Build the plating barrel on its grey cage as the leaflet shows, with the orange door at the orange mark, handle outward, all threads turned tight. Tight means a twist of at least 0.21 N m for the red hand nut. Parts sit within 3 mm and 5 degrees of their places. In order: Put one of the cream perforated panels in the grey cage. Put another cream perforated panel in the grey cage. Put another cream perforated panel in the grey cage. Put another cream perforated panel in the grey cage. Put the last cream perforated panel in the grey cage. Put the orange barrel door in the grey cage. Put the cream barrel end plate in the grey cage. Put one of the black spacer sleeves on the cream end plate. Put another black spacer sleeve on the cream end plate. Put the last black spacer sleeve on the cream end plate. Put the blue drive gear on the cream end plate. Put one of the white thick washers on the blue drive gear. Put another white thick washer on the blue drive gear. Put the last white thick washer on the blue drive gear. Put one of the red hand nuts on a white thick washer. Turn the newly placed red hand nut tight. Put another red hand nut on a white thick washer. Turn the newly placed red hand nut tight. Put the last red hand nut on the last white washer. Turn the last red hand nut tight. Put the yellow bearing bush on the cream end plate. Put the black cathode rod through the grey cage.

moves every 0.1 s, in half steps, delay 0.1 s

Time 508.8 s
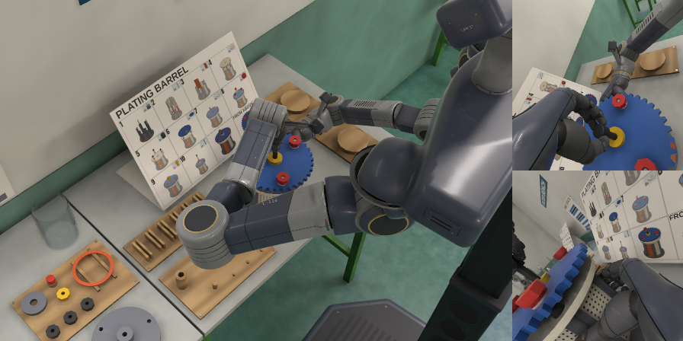C552 R516811500476513404403500524087t515492624i521593626m504594626r488593621l472591608e612775503 L513779487499600500486500401014t515468624i524440625m506439625r490457556l478458551e481725388

L502524499e503508503
L504510499
hold
hold
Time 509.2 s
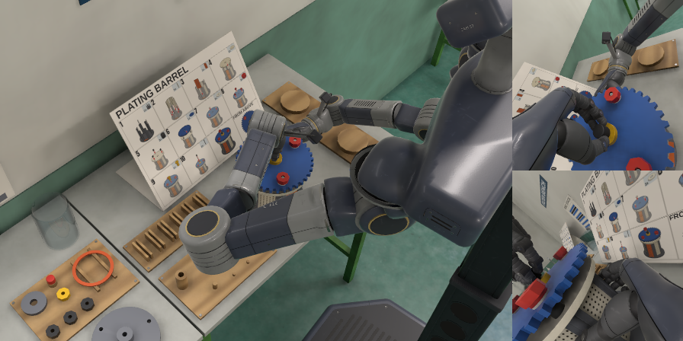C552 R516811500476513404403500524087t515492624i521593626m504594626r488593621l472591608e612775504 L513786487499600500486500401014t515468624i524440625m506439625r490457556l478458551e482728388

Rm501493500r500495501
Rt501522503i499487501m501495500r500496501 Lt501489497i499505498m500505498
Rt500507502i500496501m500498500r500499500 Lt500496499i500502499m500502499
Rt500499500i500501500m499501500r500501500l500501500 Lt500501500i500499500m500499500
Rt500498500i500502500m499502500r500502500l500502499 Lt500502500i500498500m500498500
